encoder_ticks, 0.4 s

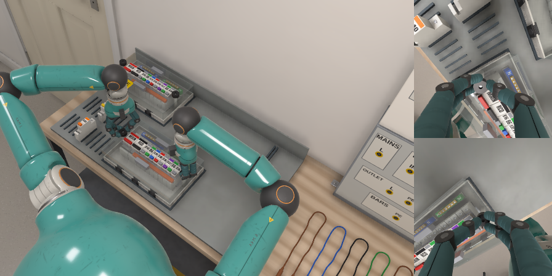R joints 124 26 -63 96 98 -101 -143, 400 92 110, 0 0 -100, -49 -87 0, 4, tips 0 -11 145, 12 10 147, -12 10 145. L joints 71 107 -27 126 -70 92 17, 386 345 96, 0 1 -100, 87 -49 -1, 9, tips 0 13 144, 12 -8 144, -12 -19 146. Torso joints 356. Base. Camera -75 -328 1126, 48 35 -80, 65 -76 6
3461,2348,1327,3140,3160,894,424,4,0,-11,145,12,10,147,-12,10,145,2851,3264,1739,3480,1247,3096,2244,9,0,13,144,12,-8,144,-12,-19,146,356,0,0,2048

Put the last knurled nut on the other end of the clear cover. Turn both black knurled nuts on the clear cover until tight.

3481,2353,1291,3140,3177,925,1023,4,0,-12,146,12,10,147,-12,10,147,2852,3266,1741,3480,1251,3095,2239,0,0,-23,118,12,12,133,-12,17,126,354,0,0,2048
